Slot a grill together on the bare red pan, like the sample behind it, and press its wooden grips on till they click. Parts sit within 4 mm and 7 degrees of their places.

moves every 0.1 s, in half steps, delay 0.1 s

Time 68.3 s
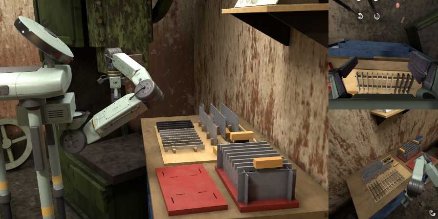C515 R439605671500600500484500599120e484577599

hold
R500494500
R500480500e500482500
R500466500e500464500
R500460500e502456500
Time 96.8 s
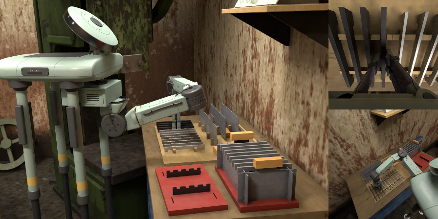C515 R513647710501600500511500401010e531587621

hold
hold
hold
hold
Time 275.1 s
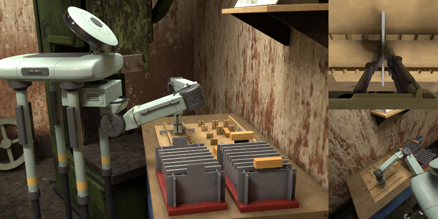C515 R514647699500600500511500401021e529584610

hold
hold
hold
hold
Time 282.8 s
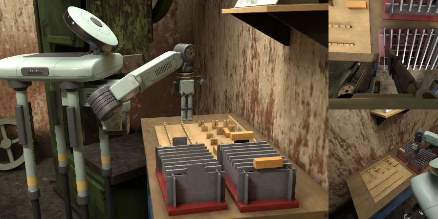C515 R521596588500600500514500401026e449572544

R554514596500502500540e596486526
R554524593500502500540e583482533
R554528596500502500540e581480539
R554528593502502500540e592502537
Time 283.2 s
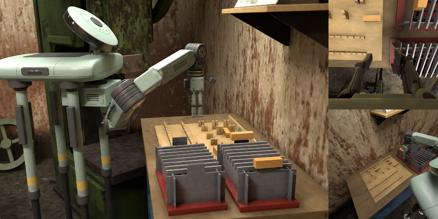C515 R532598608499600499513499401061e468567550

R554528593502504498540e597512538
R554530593502504498534e594514545
R554530594e596520552
R554530596e589518560
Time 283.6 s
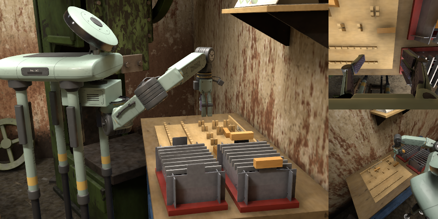C515 R544604628499600499511499401097e488568559

R554530594502502500500e578508565
R551528591
R554528594502502498500e570512574
R554530594e575534578
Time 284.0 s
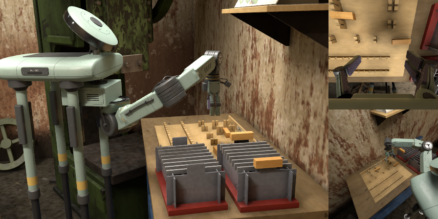C515 R556611650499600500509500400109e509571577

R554532593502502498500e569534581
R552532593e556522584
R552532593500502498500e546516588
R551540591500504498500
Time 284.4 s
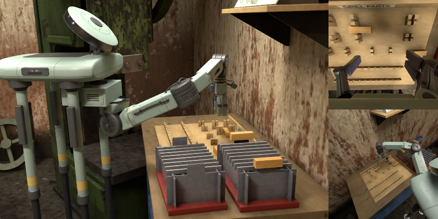C515 R566616668499600500509500400109e519575590

R548552586
R544566578502502498500
R537578563
R528584541
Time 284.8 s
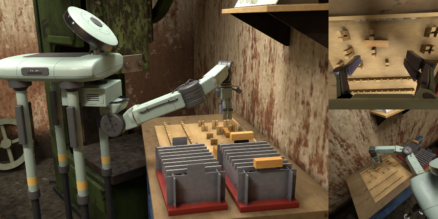C515 R575628685499600499507499400109e527581609

R518580525
R508558510
R503536503
R500514500
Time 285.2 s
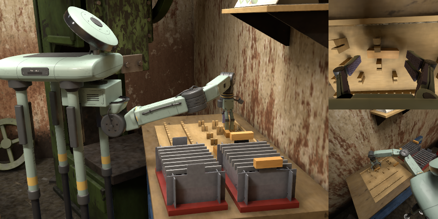C515 R578643690500600500507500400109e531589614

hold
hold
R500508500
R500520500
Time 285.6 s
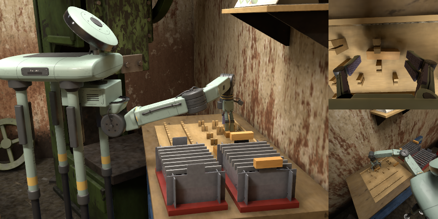C515 R578643690500600500506500400109e531589614

R500532500500502500500
R500534500
R500528500
R500520498
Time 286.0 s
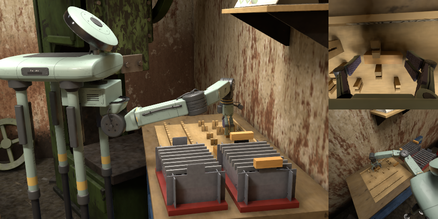C515 R578650690500600500506500400109e532591613

R500510500
hold
hold
R500500500500500500460
R500500500500500500460
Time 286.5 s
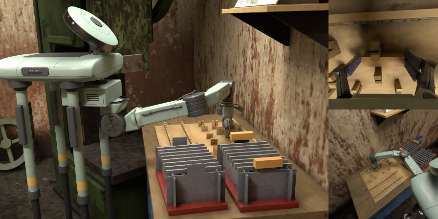C515 R578651690500600500506500400109e532593613

R500500500500500500460
R500500500500500500460
R500500500500500500460
R500500500500500500460
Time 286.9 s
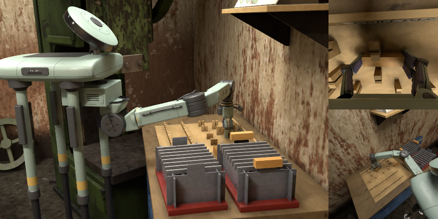C515 R578651690500600500506500400090e532593613

R500500500500500500490
R500500500500500500490
R500500500500500500490
hold
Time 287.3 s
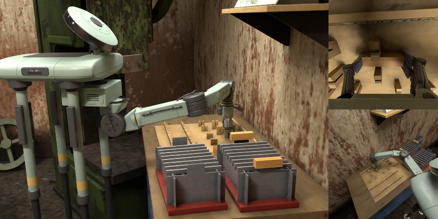C515 R578651690500600500506500400089e532593613

hold
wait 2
R500482500
R500458498
R499424496500498500500
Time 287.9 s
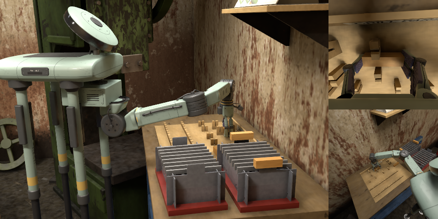C515 R578649690500600500506500400089e532592613

R497404488500496500500
R492394475500492500500
R486400458500488500500
R479414435500482500500
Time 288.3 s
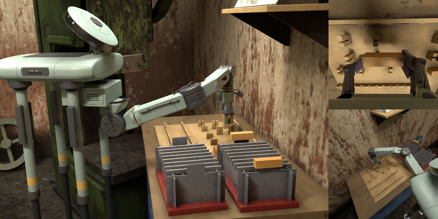C515 R577629686500600500510500401089e529584612

R473436418498478502500
R470458404498474502500
R468472394498472502500
R467486391500470502500e464508404
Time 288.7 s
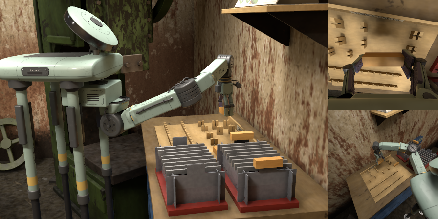C515 R572616669501600500527500404089e523577598

R467492391500470502500
R468496392498470502500
R465494391498470500500
R465496391498470500500
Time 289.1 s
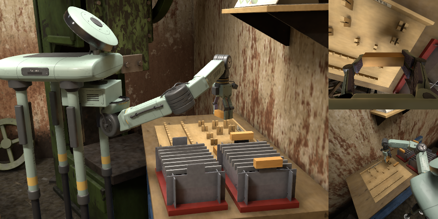C515 R563614643501600500550500413089e511579573

R467496391500472502500
R467494391500472502500e435510430
R468494392498470502500e426498437
R466494395498470500500e426498443
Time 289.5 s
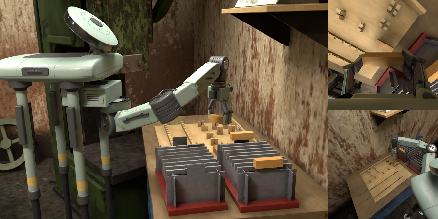C515 R557613622501600500565500424089e501581561

R468494392498470500500e419492449
R467494391500472502500e420498452
R465492391500472502500e419496459
R466492395498470500500e421496467
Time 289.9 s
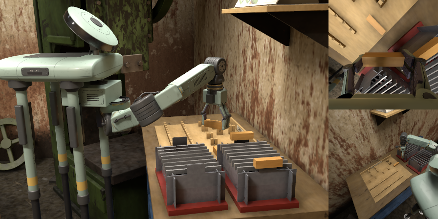C515 R550611599500600501580500440089e484581549

R468492394498470500500e421488475
R468492392498470500500e421490479
R465494391500470500500e430500481
R466494393500470500500e434494488
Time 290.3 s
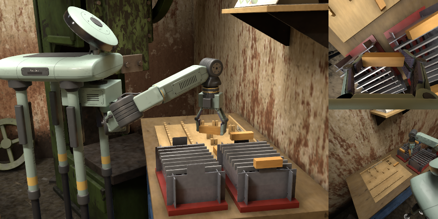C515 R543610576500600500591500459089e467579543

R467492391498470500500e441498491
R468492392498470500500e451504491
R466494393498470500500e452494496
R468494394498472500500e457492499
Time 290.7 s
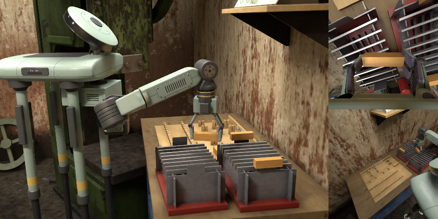C515 R535608551500600500598500482089e451579540

R466494393498470500500e467500499
R468498392500470500500e470494503
R468502392500470500500e474494502
R471508406498474500500
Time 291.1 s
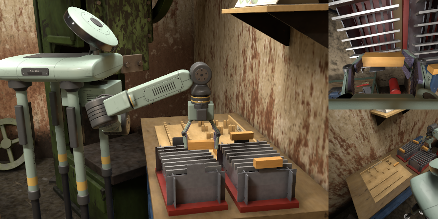C515 R528608528500600501600500504089e444579540

R477518425498480500500
R485524452498486500500
R492524475498492500500
R498514492
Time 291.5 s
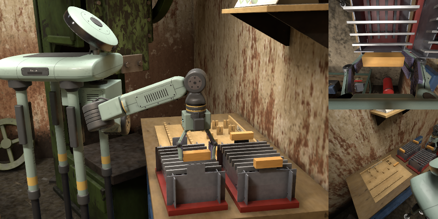C515 R524612516500600500599500515089e443582539

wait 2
R500500502
hold
R500502500
R502506500502502500500
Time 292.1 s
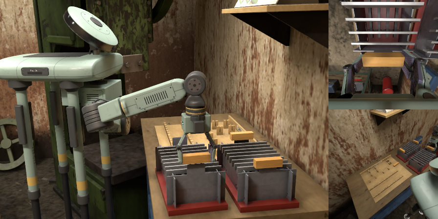C515 R524613516500600500599500515089e442582539

R502508500
R500510500
R500512500
R500512500
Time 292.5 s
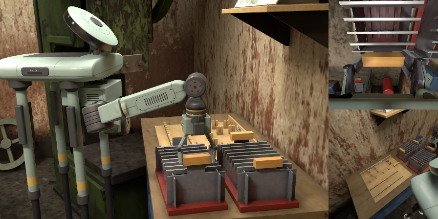C515 R524615516500600501599500514089e442584538

R500512500
R500512500
R500512500
R500512500
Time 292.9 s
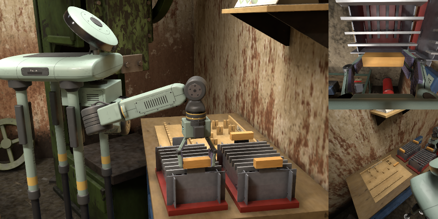C515 R524617516500600501599500514089e442585538

R500512500
R500510500e495492503
R500510500e493486506
R500514500e495486505
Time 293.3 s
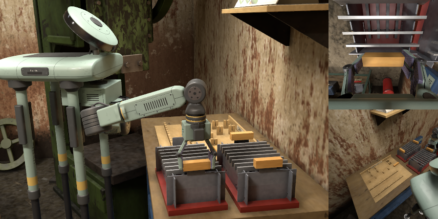C515 R524619516500600500599500514089e441585538

R500520500
R500524498
R500524498
hold
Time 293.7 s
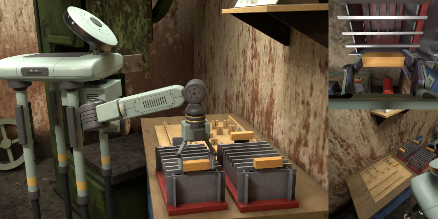C515 R524619516500600500599500514089e440582539

hold
R502510498
R502498498
R500496500
hold
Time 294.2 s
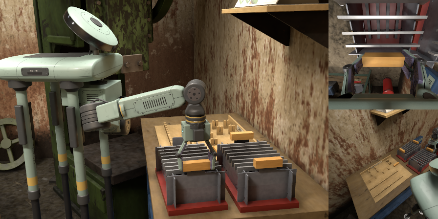C515 R524619516500600501599500514089e440582539

hold
hold
R500498500500500500511
hold
hold
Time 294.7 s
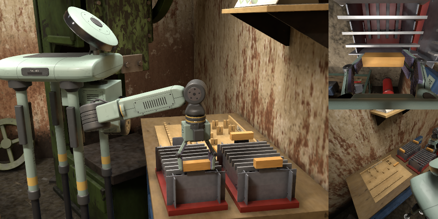C515 R524619516500600501599500514090e440582539

hold
R500498500
R500482500
R500460502
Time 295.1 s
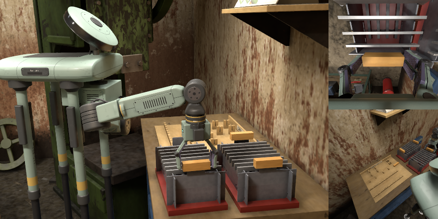C515 R524618516500600501599500514100e441582539

R505434511
R510416526500500502460
R519422555498500500460e527472512
R524448579498500500460e526488505
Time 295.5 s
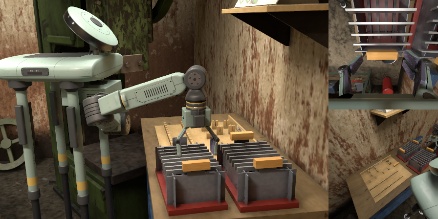C515 R525606519500600501599500514100e444576542

R529478594500500500460
R532498599502500502460
R533514601500500500466
R533522603
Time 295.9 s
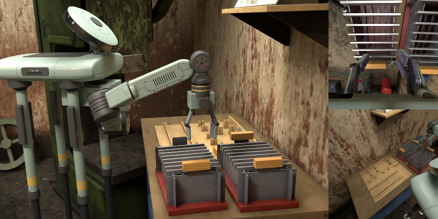C515 R531599537500600500599500514069e448574543

R531524604
R531524604
R533522601e544504504
R533522601
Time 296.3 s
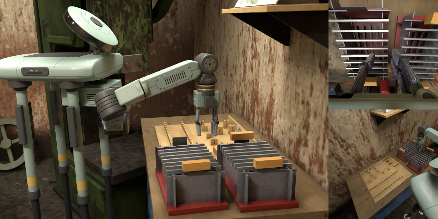C515 R538604559500600499599500514044e454573544

R533524603502498500500
R533522599
R533522601
R533522601
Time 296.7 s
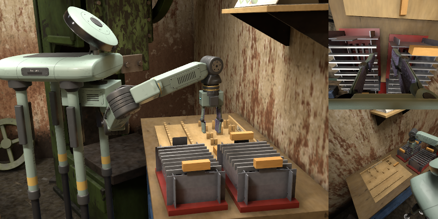C515 R545608581500600499599500515044e465572546

R533522601e569506524
R531524600e577520524
R529536594e573520525
R528550590e566514528
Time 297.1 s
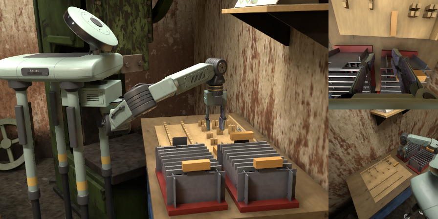C515 R552613603500600499599500515044e480573552

R526566578
R520578563
R514584542
R508582525
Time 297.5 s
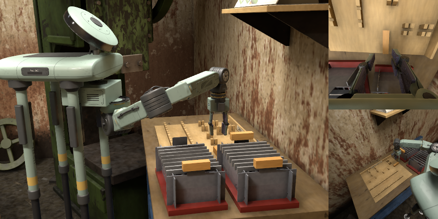C515 R557629621500600499599501515044e495578557

R504562509
R502538502
R500518500
hold
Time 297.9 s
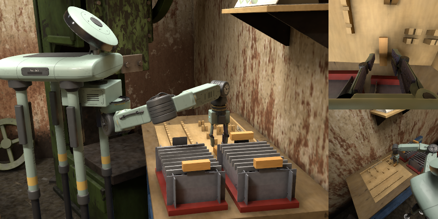C515 R558640623500600500599500515044e497582557

hold
R500508500
R500520500
R500530500
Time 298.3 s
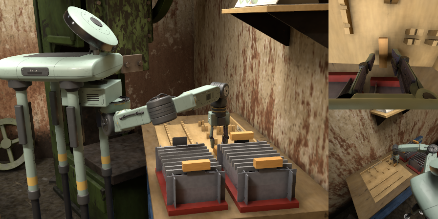C515 R558642623500600500599500515044e497583557

R500534500
R500530502
R500520500
R500508500
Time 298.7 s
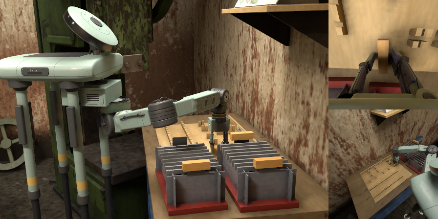C515 R558648623500600500599500515044e498586556

hold
hold
R500500500500500500460
R500500500500500500460
R500500500500500500460
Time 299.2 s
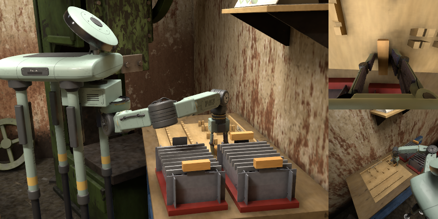C515 R558649623500600500599500515042e498586556

R500500500500500500464
hold
hold
hold
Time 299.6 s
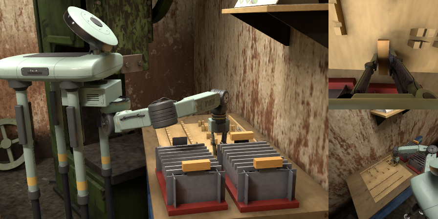C515 R558649623500600500599500515024e498586556

hold
hold
hold
R500482500
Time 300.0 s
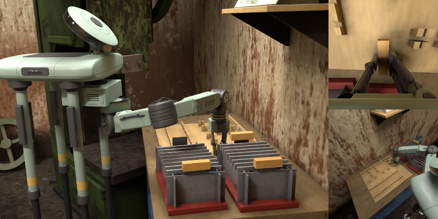C515 R558649623500600500599500515023e498586556

R498460498500502500500
R492432492500508500500
R484414485500516500500
R474410477500524500500e471478490
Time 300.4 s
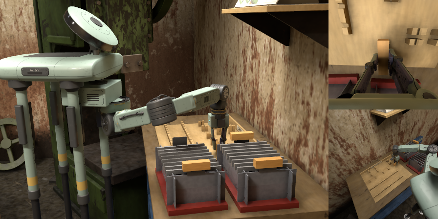C515 R558641622500600500599500513023e496583556

R467418473500532502500e468486485
R464438467500536502500e462480486
R463450465498540502500
R462464468498538502500
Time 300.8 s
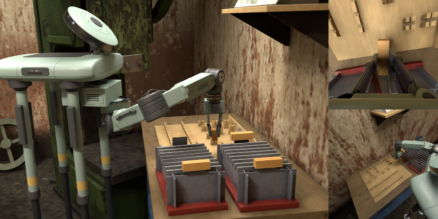C515 R550623616500600500599500488023e486576553

R462470468500538500500
R462476468500536500500
R463478465500538500500e457498481
R464480467500538502500e467514479
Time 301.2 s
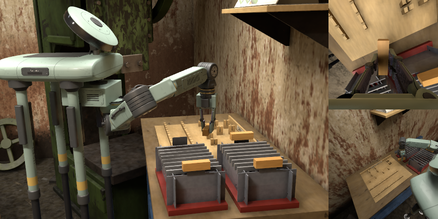C515 R543617610501600500593499464023e477572550

R463482465500538502500e461508482
R464482467500536502500
R462480468498536500500
R462480468498538500500
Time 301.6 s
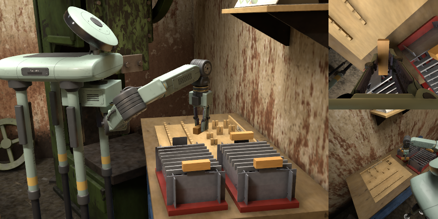C515 R535613603500600500580500440023e468573546

R464482467500538500500
R464482467500536502500
R464480467500536502500e455504492
R464480467500536500500e462516488
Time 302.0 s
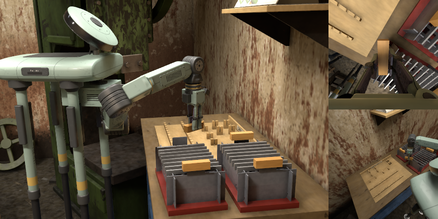C515 R526608595500600500557500418023e454571545

R464482467500538500500e461512490
R464484467500538500500e459510493
R462488468500536502500e456508496
R464504469500534502500e452506496
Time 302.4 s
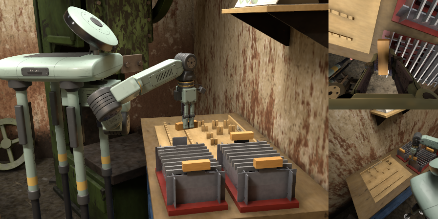C515 R520605589501600500536500407023e447573543

R472520474498530500500
R482530484498518500500
R492528494500508500500
R500516498
